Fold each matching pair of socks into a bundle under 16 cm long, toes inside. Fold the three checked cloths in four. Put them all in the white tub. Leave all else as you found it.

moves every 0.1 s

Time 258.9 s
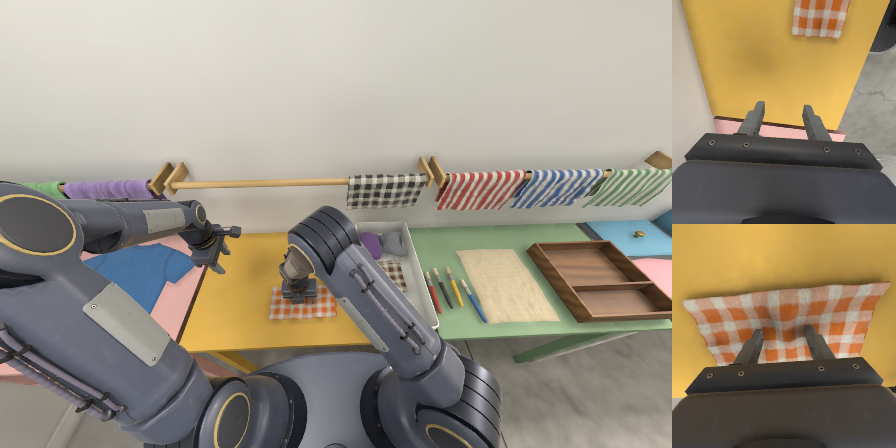C549 R473704334500600500600500505061e498576306 L416654344499600509505509400055e425544281 E497549

hold
R502503499500500500497
hold
R501503498500500500497
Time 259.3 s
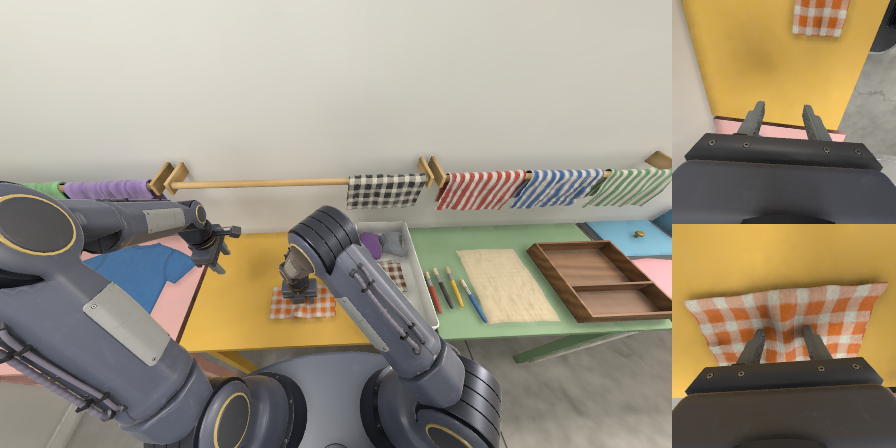C549 R473704334500600500600500505056e498576307 L416654344499600509505509400055e425544281 E497549

hold
R502503498500500500497
hold
R502503499500500500497
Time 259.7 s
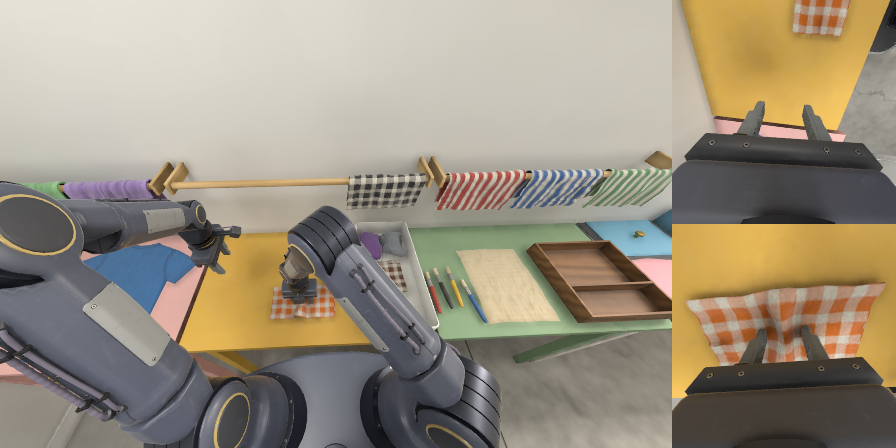C549 R473704334500600500600500505050e498576306 L416654344499600509505509400055e425544281 E497549

hold
R501503498500500500497
hold
R502503498500500500497
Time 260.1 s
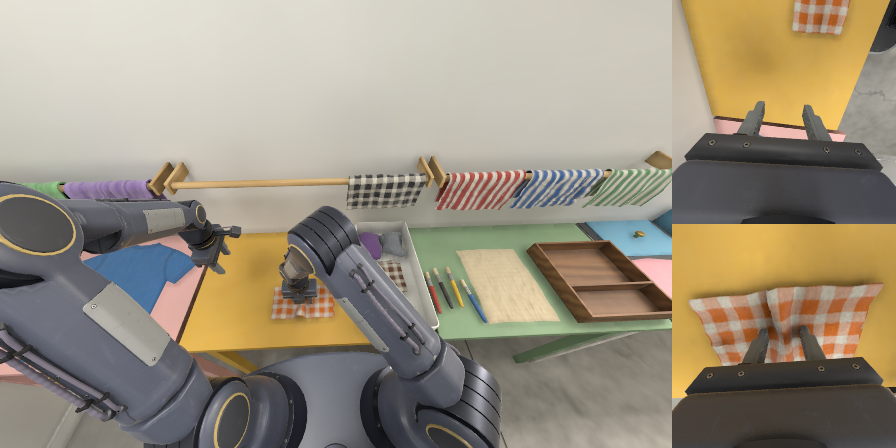C549 R473704334500600500600500505045e498576306 L416654344499600509505509400055e425544281 E497549

hold
R502503499500500500497
hold
R501503499500500500497
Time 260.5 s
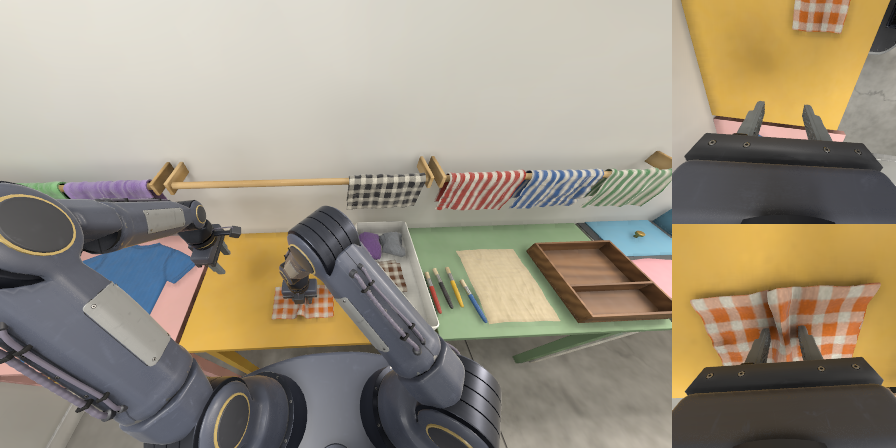C549 R473704334500600500600500505040e498576306 L416654344499600509505509400055e425544281 E497549

hold
R501504498500500500497
hold
R502503498
hold
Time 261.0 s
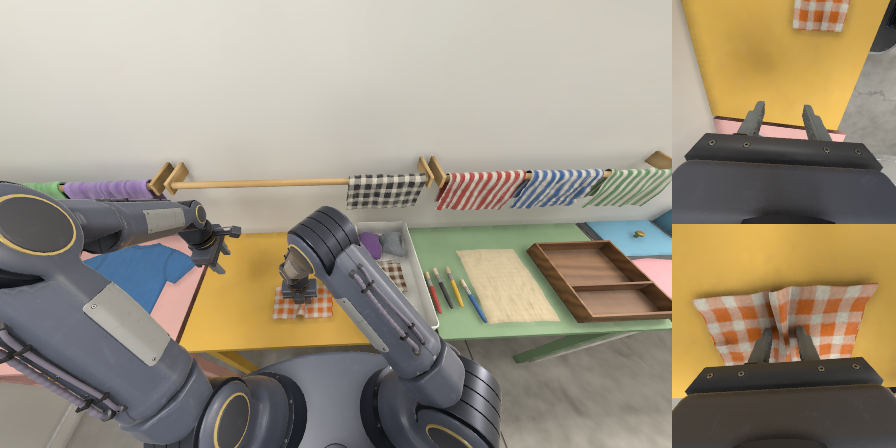C549 R473704334500600500600500505035e498576306 L416654344499600509505509400055e425544281 E497549

R502503499500500500497
hold
R501503498500500500497
hold
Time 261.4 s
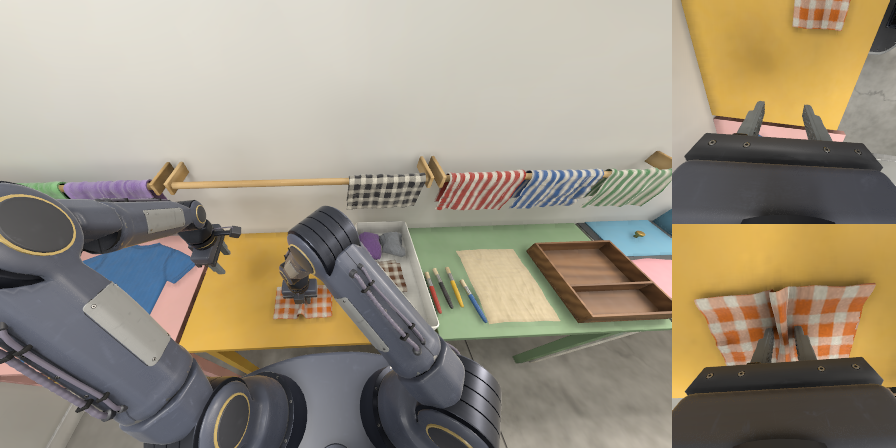C549 R473704334500600500600500505029e498576306 L416654344499600509505509400055e425544281 E497549

R501503498500500500497
hold
R502503499499500500497
hold
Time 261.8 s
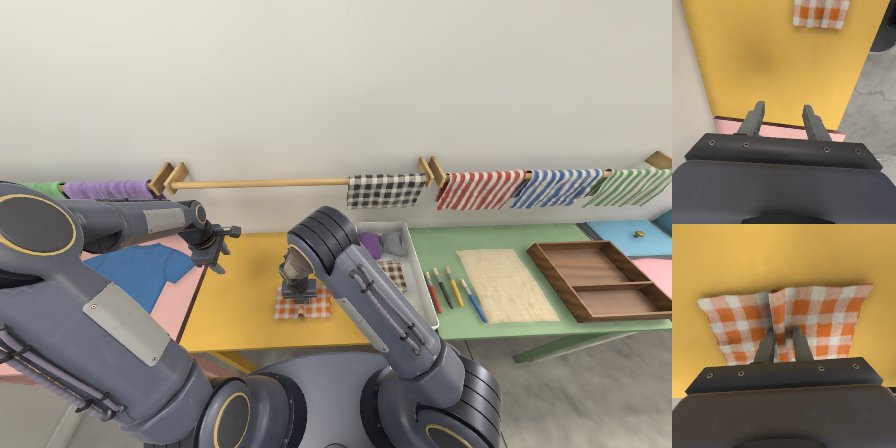C549 R473704334500600500600500505024e498576306 L416654344499600509505509400055e425544281 E497549

R502504499500500500497
hold
R501503498500500499497
hold
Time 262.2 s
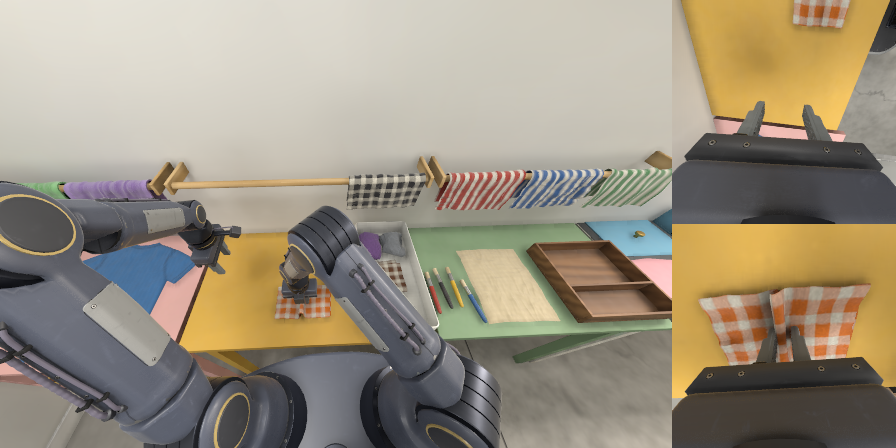C549 R473704334500600500600500505019e498576306 L416654344499600509505509400055e425544281 E497549

R501503498500500500497
hold
hold
hold
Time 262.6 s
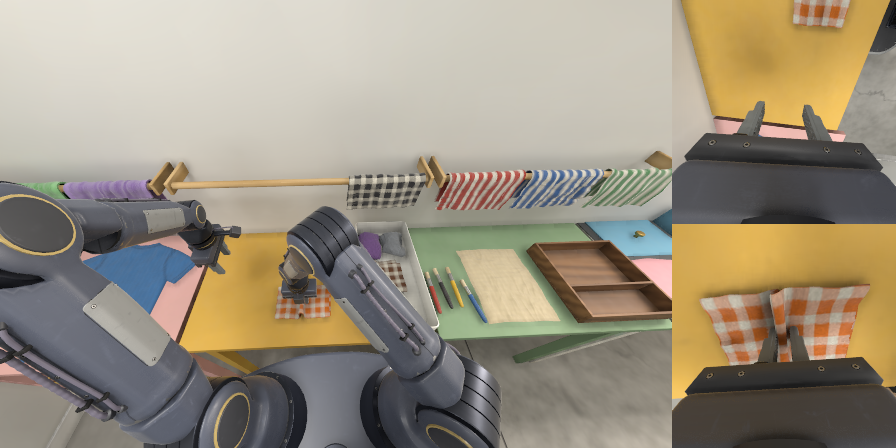C549 R473704334500600500600500505017e498576306 L416654344499600509505509400055e425544281 E497549

R502503498500500500497
hold
R502503499500500500497
hold
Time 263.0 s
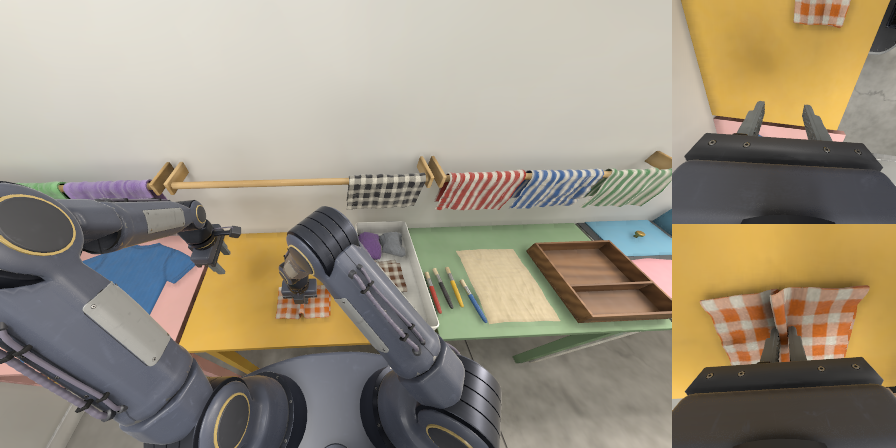C549 R473704334500600500600500505012e498576306 L416654344499600509505509400055e425544281 E497549

R501504498499500500497
hold
R501503498500500500500
hold
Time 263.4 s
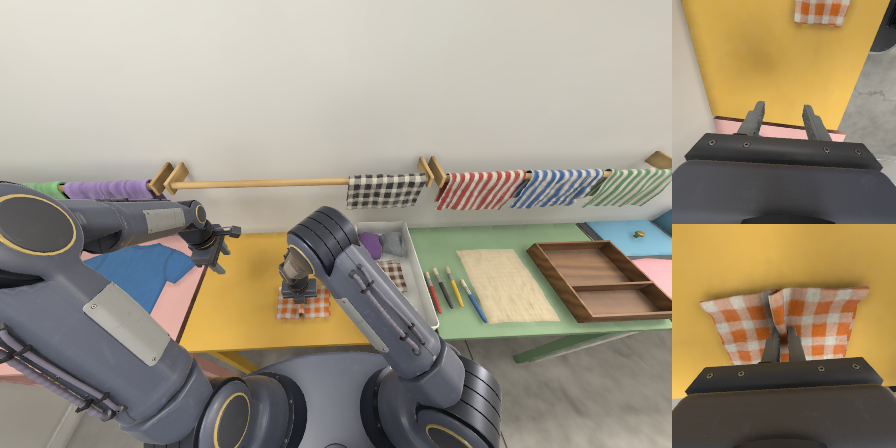C549 R473704334500600500600500505011e498576306 L416654344499600509505509400055e425544281 E497549

hold
hold
hold
hold
R501503499500500500496
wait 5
R502500498500500500497
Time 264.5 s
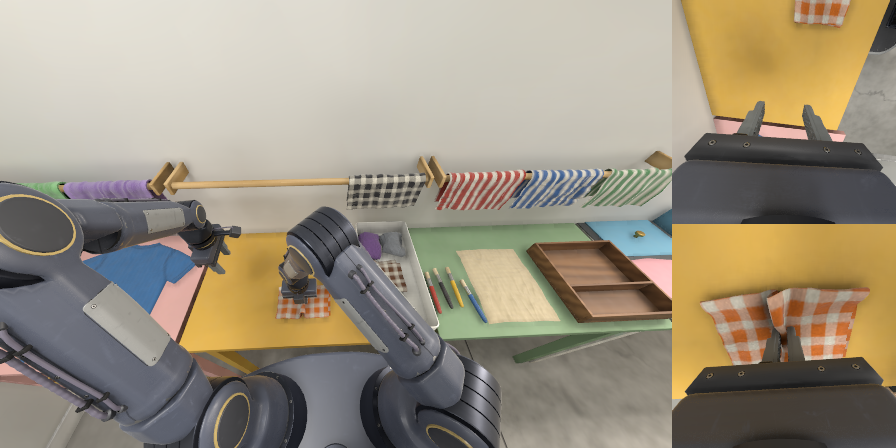C549 R473704334501600500600499505009e497576306 L416654344499600509505509400055e425544281 E497549

R502495498
R501488499500500500497
R501480499
R501475499500500501497
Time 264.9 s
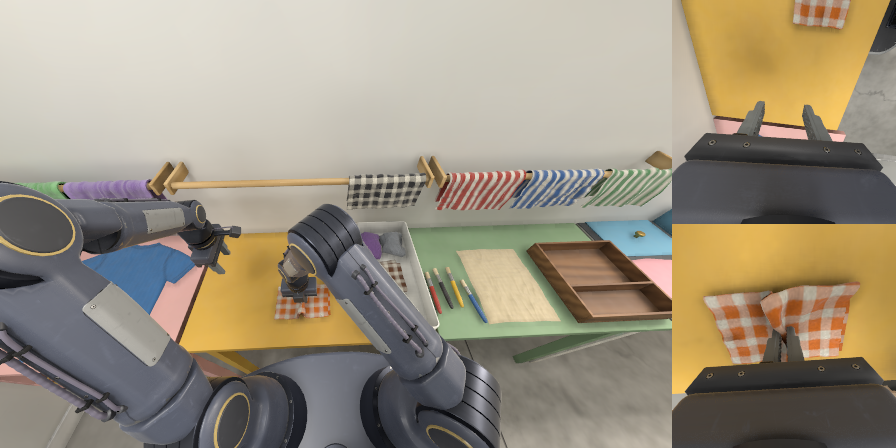C549 R473699333501600500600499505008e499573304 L416654344499600509505509400055e426543281 E497549

R502473499
R502472499500499500500
R502472499500498500500
R504471499500496500500
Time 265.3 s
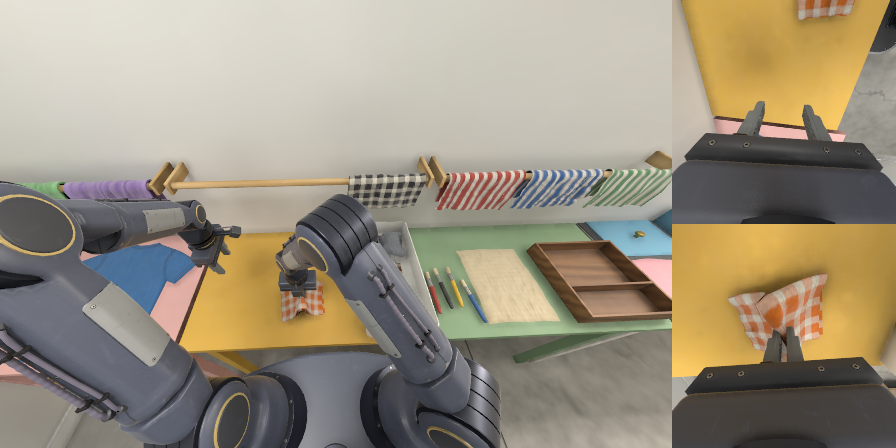C549 R473688333500600500600500506007e504564301 L416654344499600509505509400055e425543281 E497549

R506471498500495500500
R506471497500495500500
R507473496500495500497
R509476496499493501500
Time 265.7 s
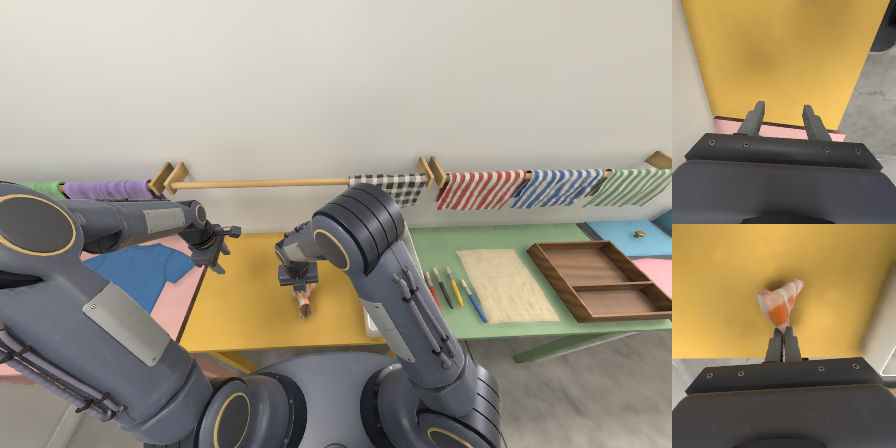C549 R476676333500600500599500513004e510556297 L416654344499600509505509400055e425544281 E497549

R511478497499491502500
R514479497499488503500
R516480496498486503500
R519481495498485504500
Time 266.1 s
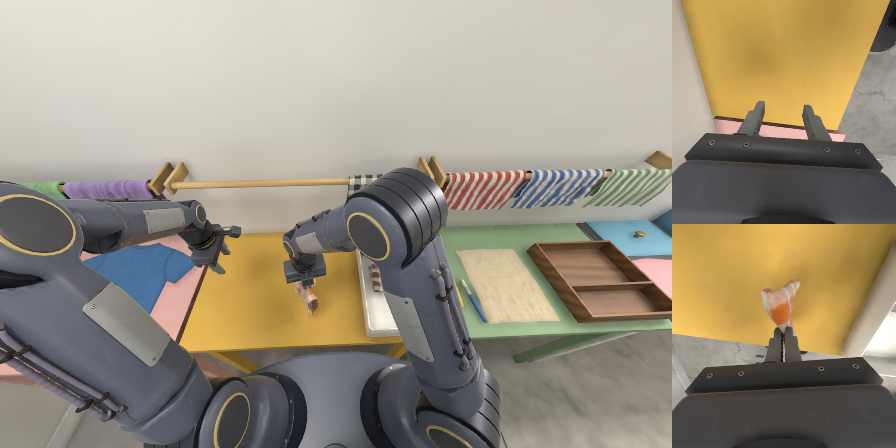C549 R480668332496600498596504527003e521550296 L416654344499600509505509400055e425544281 E497549

R523481495498485504500
R526482495498485504500
R526484495498485504500
R528486495498485504500
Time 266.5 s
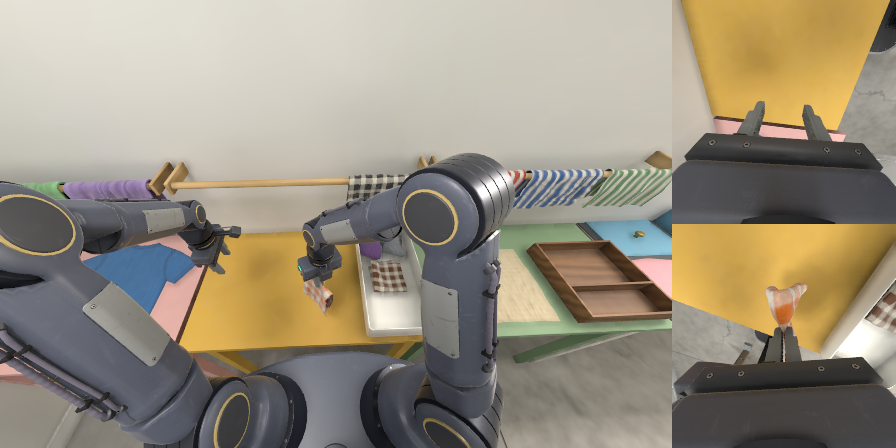C549 R491660330491599493586511549003e536545296 L416654344499600509505509400055e425544281 E497549

R527489494498485504500
R527493495498485504500
R527496495497485504500
R527498495496486503500
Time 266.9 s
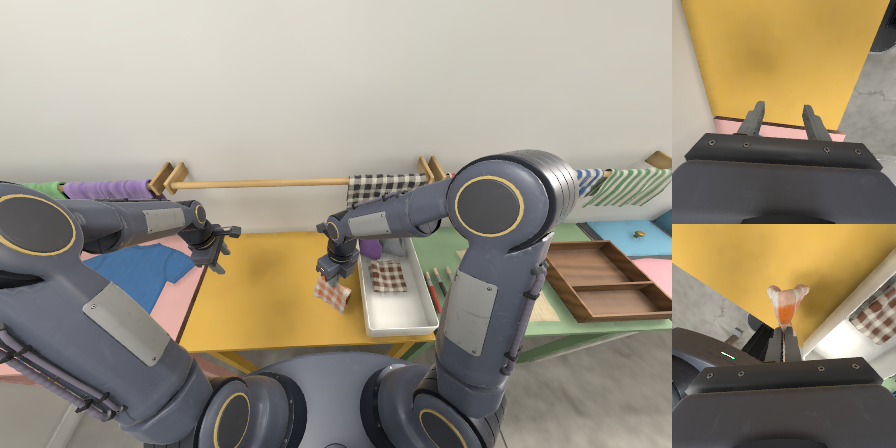C549 R502657328487598488573518566003e549544296 L416654344499600509505509400055e425544281 E497549

R527499495495487503500
R528499494495487503500
R529499494495487503500
R530499494495487502500
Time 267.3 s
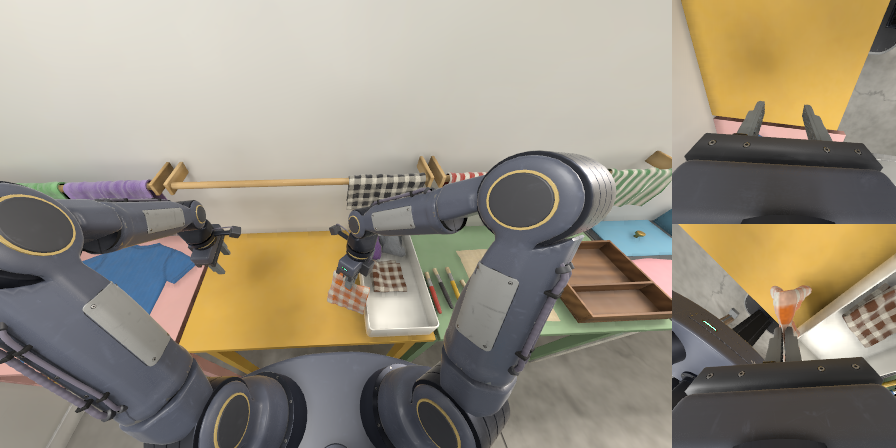C549 R514656326486597478558526577003e559544297 L416654344499600509505509400055e425544281 E497549

R530500495495487502500
R531500495495487503500
R531500495494487503500
R530499495494487502500
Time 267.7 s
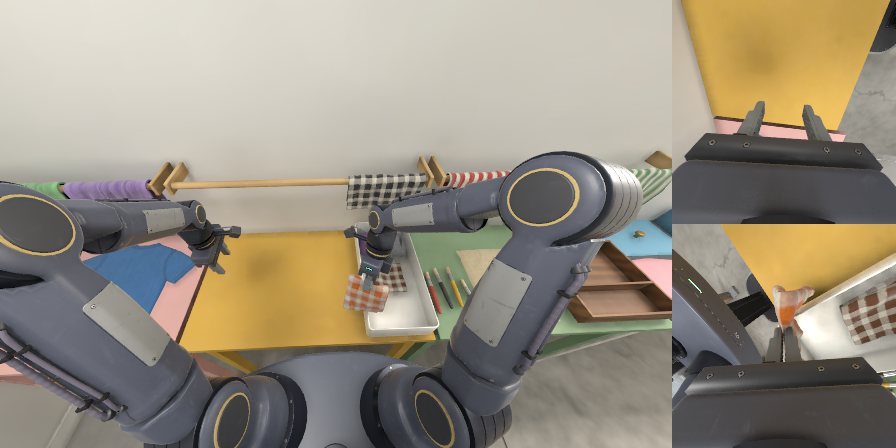C549 R526657324487594468541535584003e566546298 L416654344499600509505509400055e425544281 E497549

R529499495495487502500
R529500495495487503500
R528500494495487503500
R526500494495487502500
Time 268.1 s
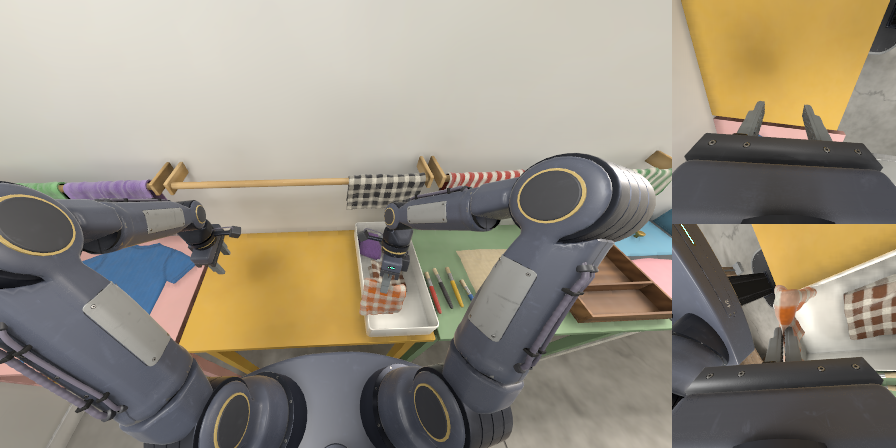C549 R538657323490591459524542587003e570547299 L416654344499600509505509400055e425544281 E497549

R523500494495488502500
R521503494494489502500
R520507494492490501500
R519514493492491500500
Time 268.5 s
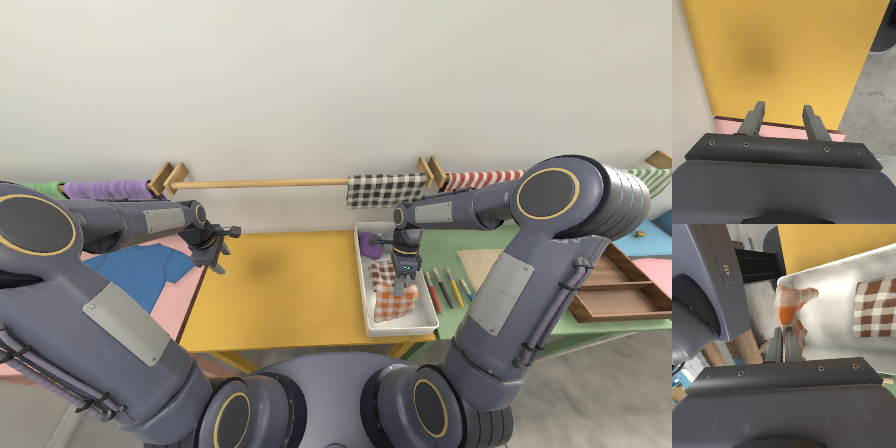C549 R547658321495586449508551586003e573550302 L416654344499600509505509400055e425544281 E497549

R517520492492491500500
R515522493493492501500e496517522
R512520494494494501500
R508515496496495500500
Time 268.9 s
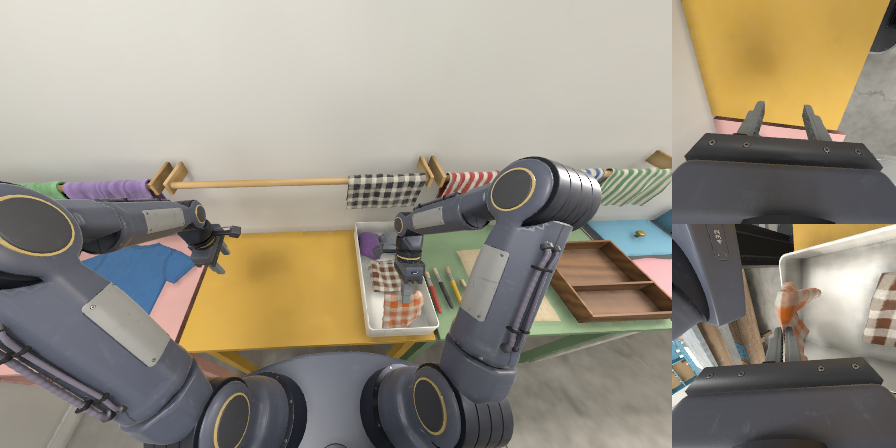C549 R554666318501580440498560580003e572556311 L416654344499600509505509400055e425543280 E497549

R505508497498497500500
R502504498499499500500
hold
hold
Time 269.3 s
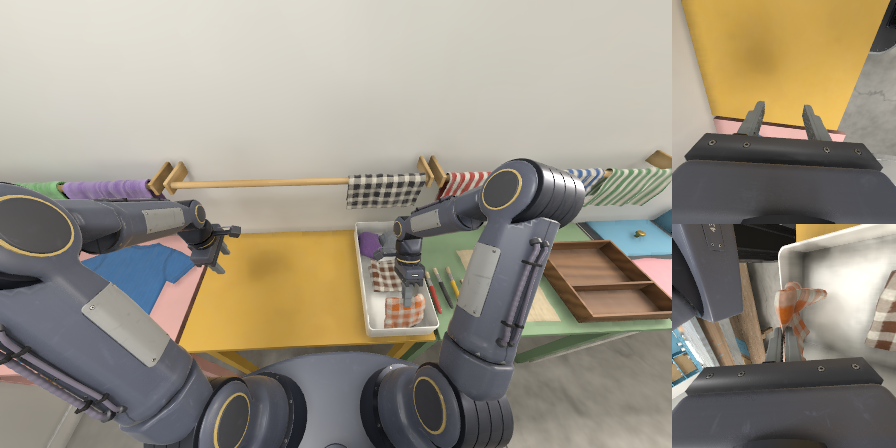C549 R555669317502579438496562579003e572558313 L416654344499600509505509400055e425543280 E497549

R500499499
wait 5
R500501497
R500502495
R500504492501499500500
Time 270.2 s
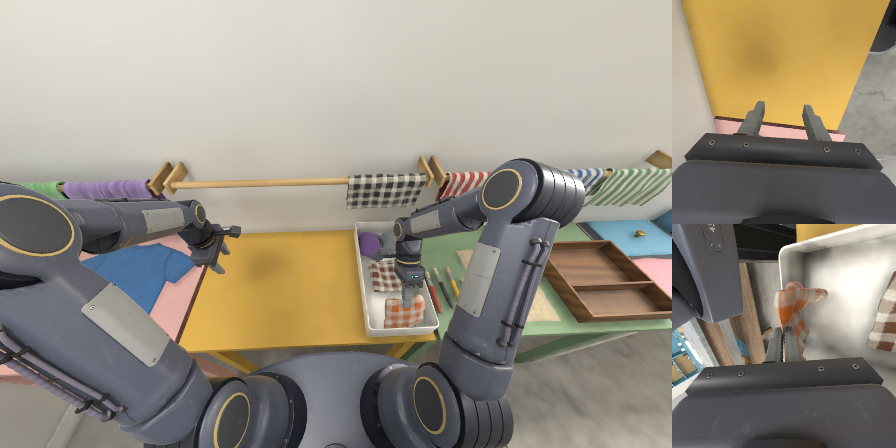C549 R555670316502579438496562579003e572558313 L416654344499600509505509400055e425543280 E497549

R500506489502499500500
R500507488503500500500
R500508489503500500500
R500510491503500500500
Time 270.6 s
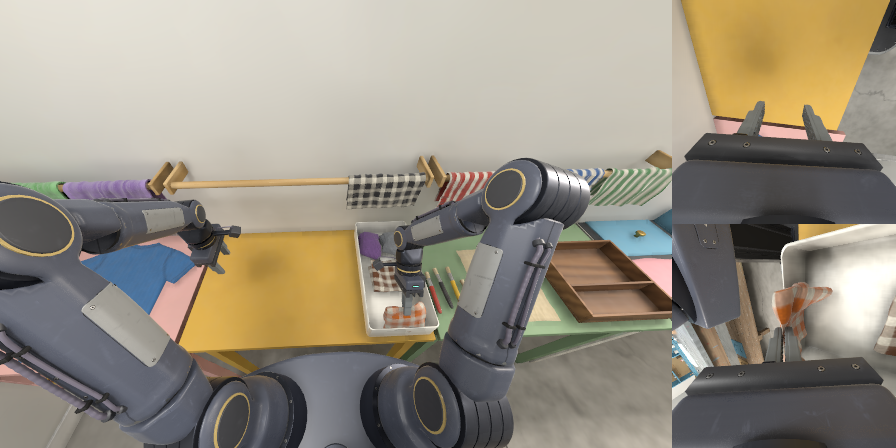C549 R555673312503581442496558581003e572557312 L416654344499600509505509400055e425543280 E497549

R500511494503499500500
R500512497503500500500
R501513499503500500500
R501514500503500500500
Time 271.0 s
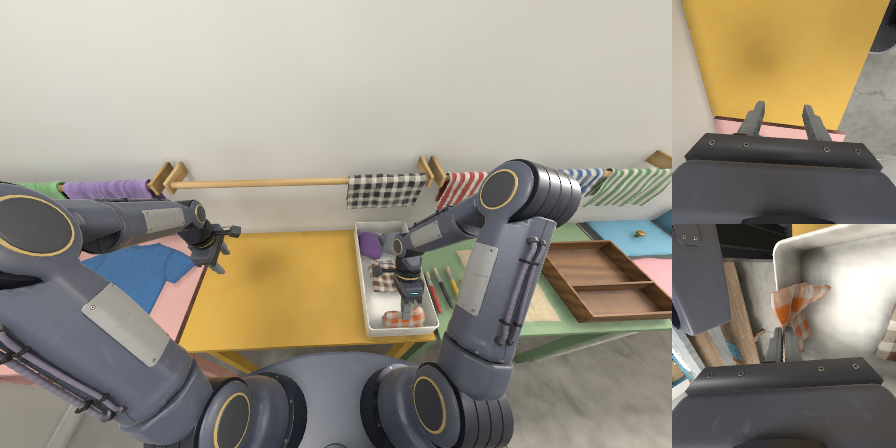C549 R555679311503583445496555583003e572559314 L416654344499600509505509400055e425543280 E497549

R500514500
R500511502502500500500
R500507505
R499504510502500500500
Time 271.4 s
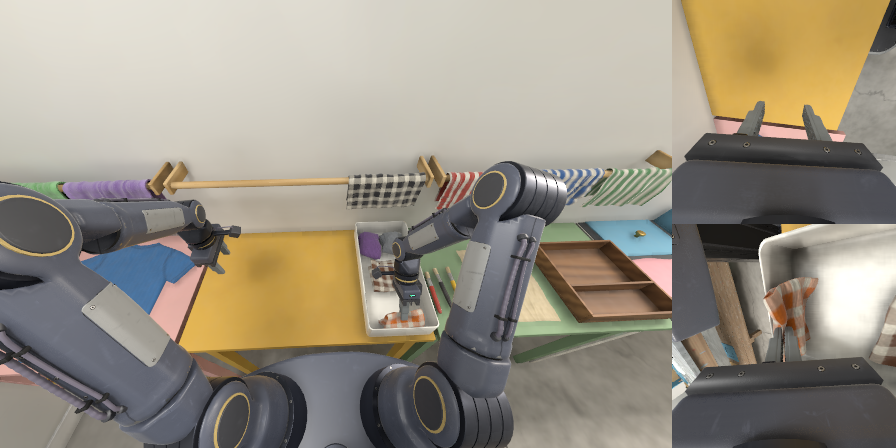C549 R555683313503585447496553585003e571561317 L416654344499600509505509400055e425543280 E497549

R499504513
R499504515
R500504514501500501500
R500505513
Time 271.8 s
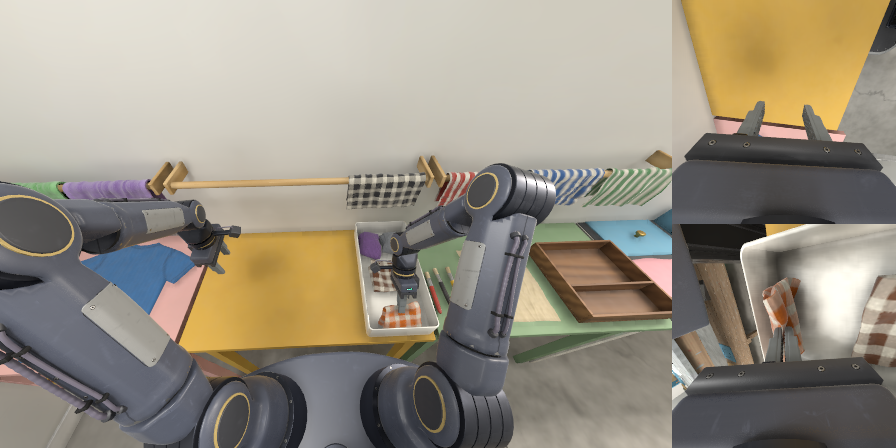C549 R555685319502585448496552585003e571564319 L416654344499600509505509400055e425543280 E497549

R500506511
R499507510
R499509509
R500510509
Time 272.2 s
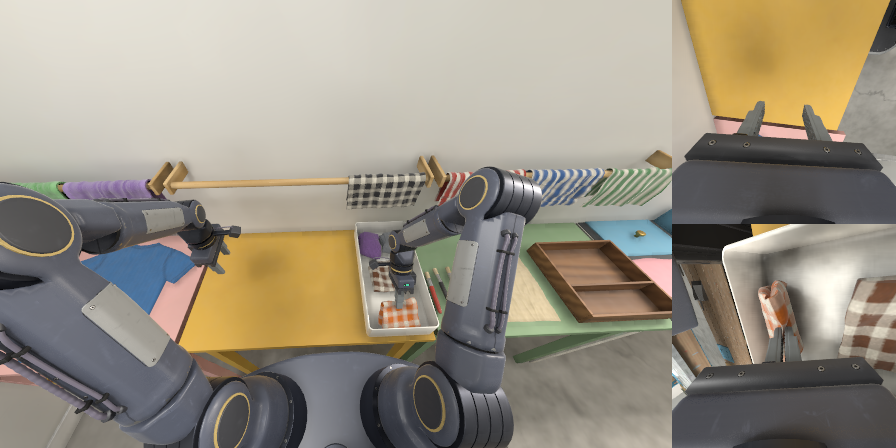C549 R554688324502585448496552585003e570568322 L416654344499600509505509400055e425543280 E497549

R500510509
R500509509
R500510508
R500509508499500500500
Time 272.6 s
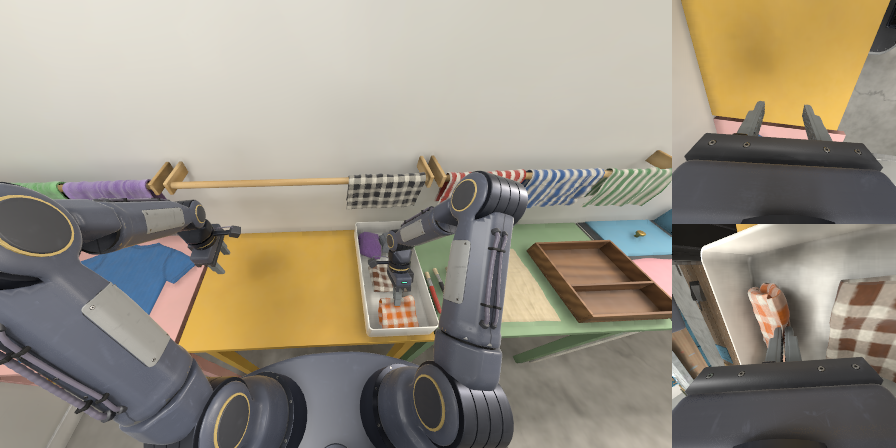C549 R554693328502585448496552585003e570572326 L416654344499600509505509400055e425543280 E497549

R500510508
R499510508499499500500
R499510507499499500500
R500508507499500500500
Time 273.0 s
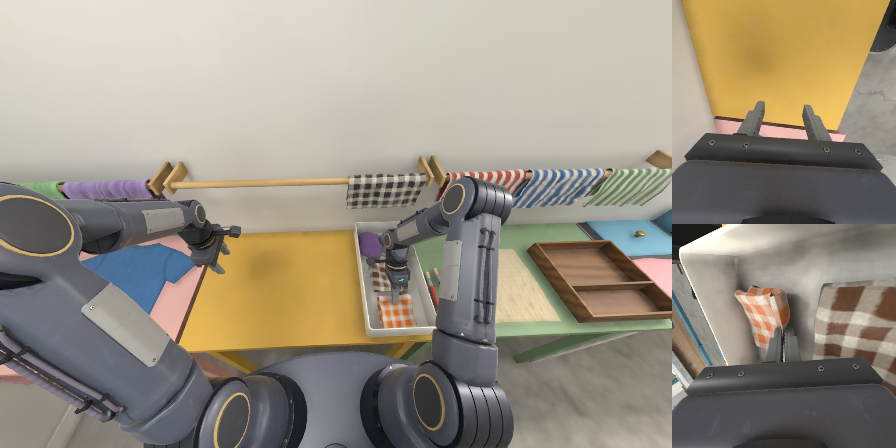C549 R554697331503584446495554584003e569578329 L416654344499600509505509400055e425543280 E497549

R500507505
R500505503
R500503502500500500500
hold
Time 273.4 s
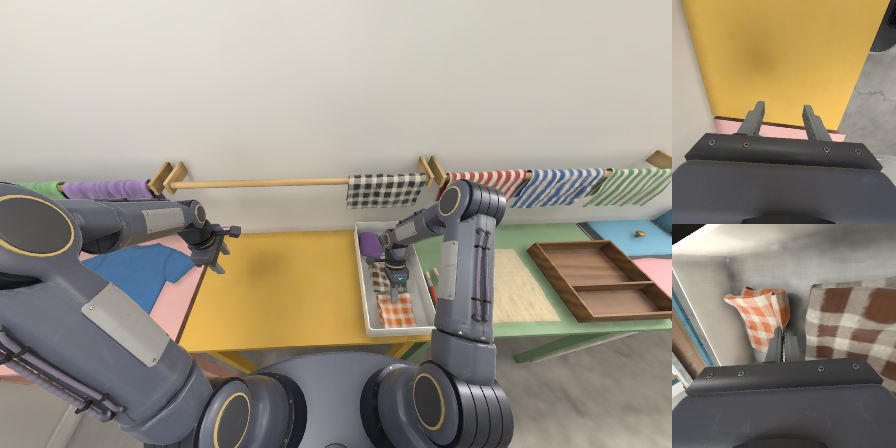C549 R554699333503584446496554584003e568581331 L416654344499600509505509400055e425543280 E497549

hold
hold
R500500502
R500500505500500499514
hold
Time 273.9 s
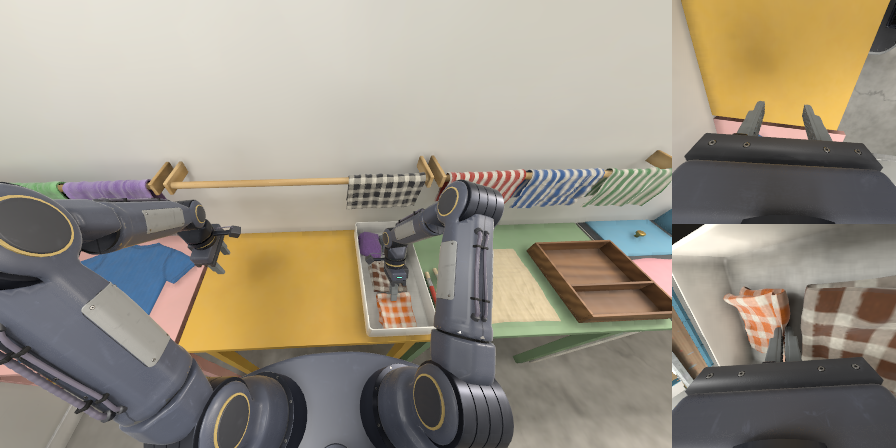C549 R554699335503584446496555584003e568581331 L416654344499600509505509400055e425543280 E497549

R500499501
hold
hold
hold
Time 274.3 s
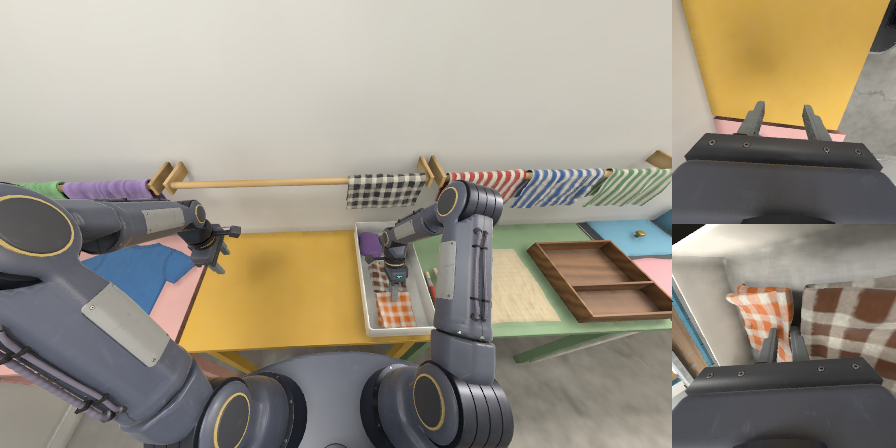C549 R554699335503584445496555584017e568581332 L416654344499600509505509400055e425543280 E497549

hold
hold
R500498502501500501500
R500495506502500501500
R500490511505500501500
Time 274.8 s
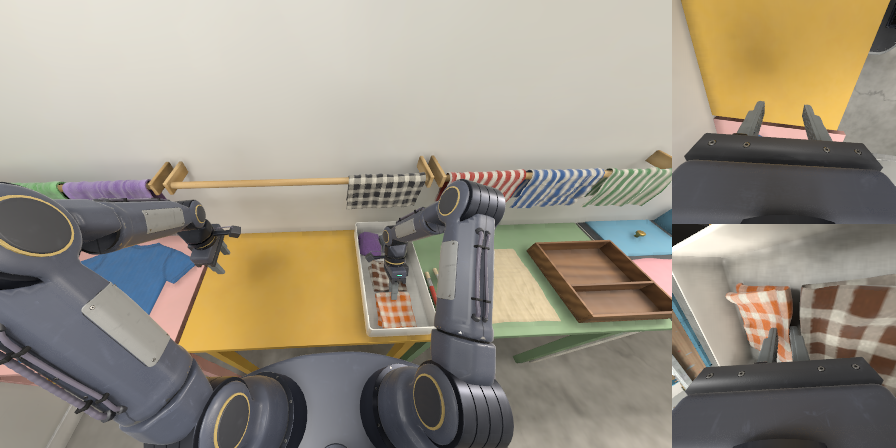C549 R554698336503585447496553585017e568581331 L416654344499600509505509400055e425543280 E497549

R500486514507500500503
R500481512510500501500
R500478507512500501508
R500476503514500501500
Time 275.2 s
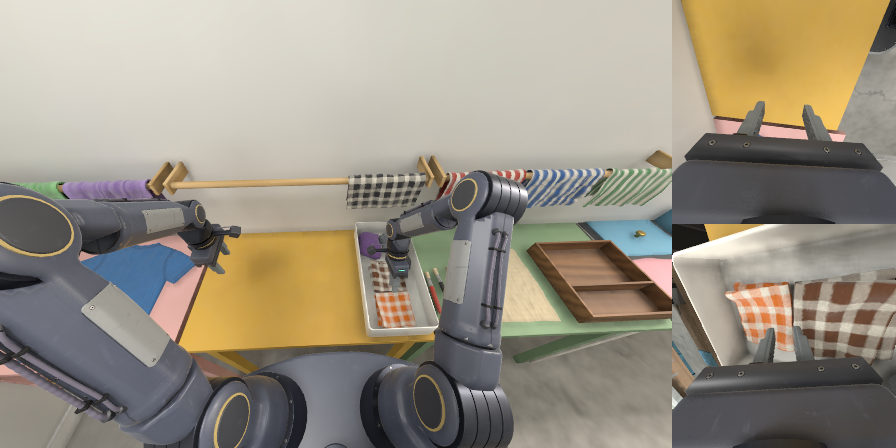C549 R553690341502592461495539592025e569572326 L416654344499600509505509400055e425543280 E497549

R501474502516500501509
R501474500515500501500
R501476497513500500510
R502477494513500500500
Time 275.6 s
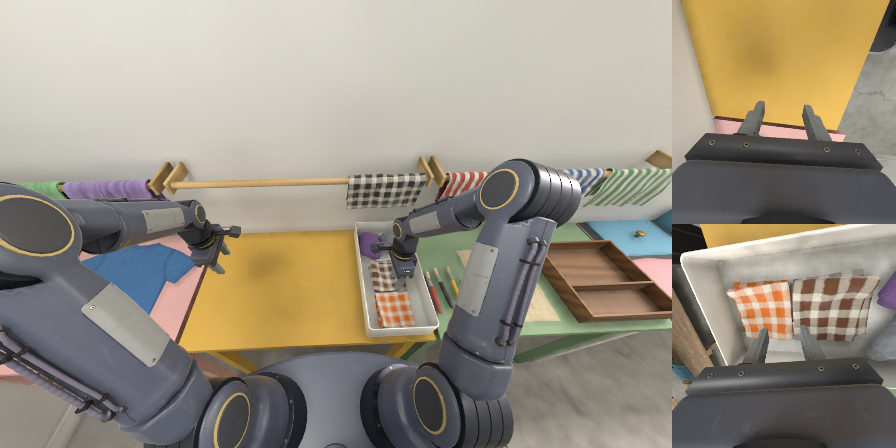C549 R554679341501598481495519598044e571558314 L416654344499600509505509400055e425543280 E497549

R503477490513500501507
R503479487512500501500
R503483487510500500503
R502488490507500500500
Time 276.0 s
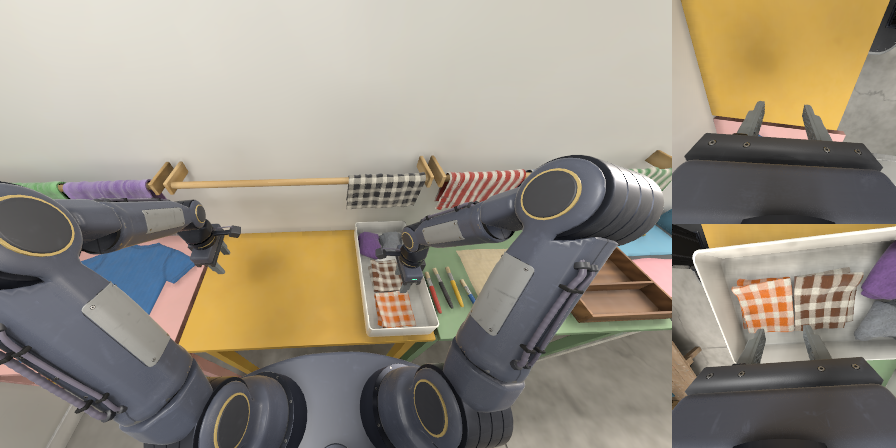C549 R555672337500600496495504600054e573548300 L416654344499600509505509400055e425543281 E497549

R502493493504500500500
hold
hold
hold
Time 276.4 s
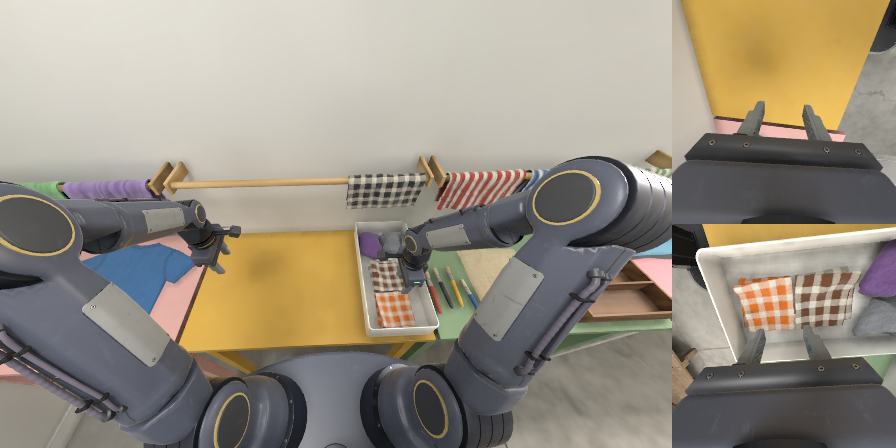C549 R555670335500600500495500600054e573546296 L416654344499600509505509400055e425543281 E497549

R501495500 L505496499501500500500
R502489502501500500500 L511492499
R504480504 L521485500502500500500
R505473507502500500500 L529480501503500500500
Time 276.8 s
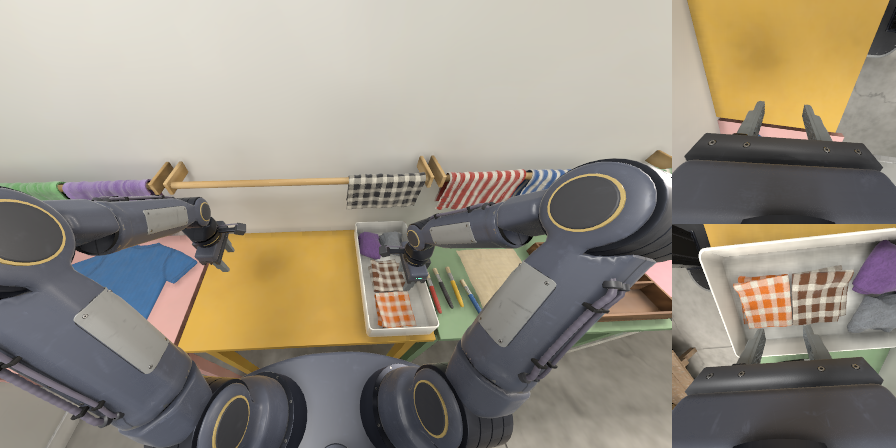C549 R556665337500600501495499600054e575545292 L422650344499599511505511401055e426542278 E497549

R506468510502501500500 L536476502503500500500
R506467511502501500500 L539475503503500500500
R506465513502500500500 L541475504503500500500
R506465514502500500500 L540475504504500500500
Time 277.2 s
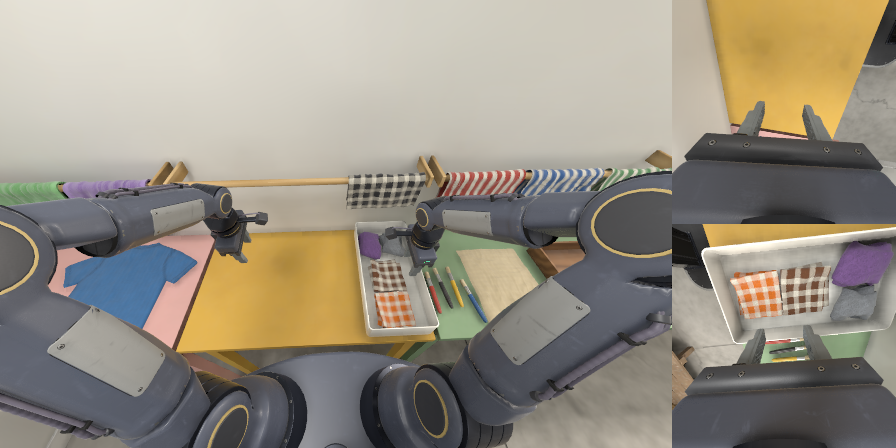C549 R559650342500600504495496600054e577542283 L438640346499599515505515401055e429539272 E497549

R506467515503500500500 L539475505504500500500
R506467515 L539475505503500500500
R506468516502500500500 L539476505503500500500
R505469517502500500500 L538477506504501500500
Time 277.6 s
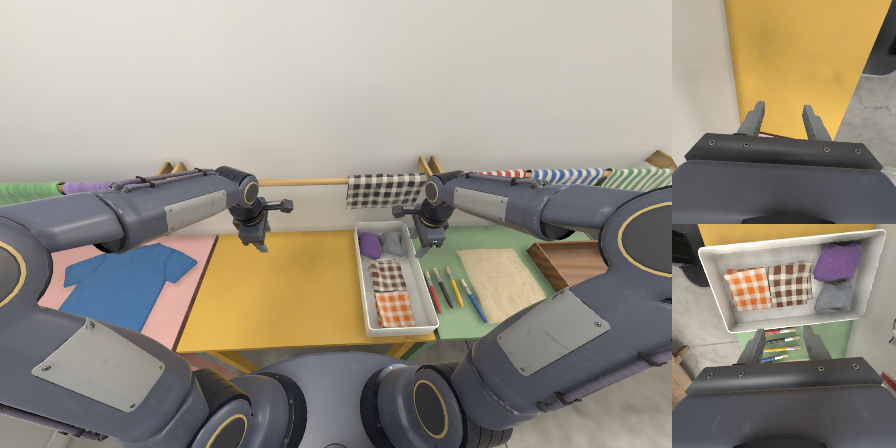C549 R561637349500600507496493600054e578541278 L454629349498598520505520402055e432538270 E497549

R505470517503500500500 L538477506504501500500e513497501
R505470518503500500500 L538477506503500500500
R505470519503500500500 L539477508504500500500
R504470520503500500500 L538478510505500500500
